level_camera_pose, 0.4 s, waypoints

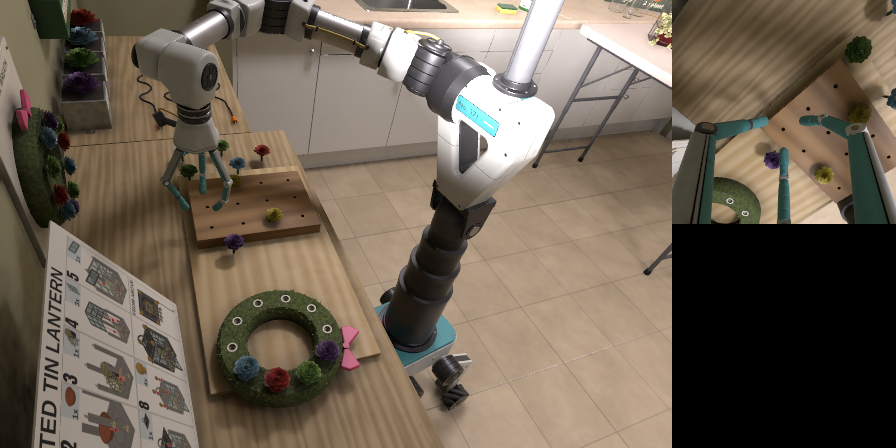R -193 665 734, 0 100 -1, 79 0 61, 55, tips 0 -34 199, 29 17 199, -30 17 199. Camera 772, 10 68 72, 99 -14 0
R452666433500600499579500561055t500500500i500500500m500500500

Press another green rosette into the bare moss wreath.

R435672475500600500553500585055
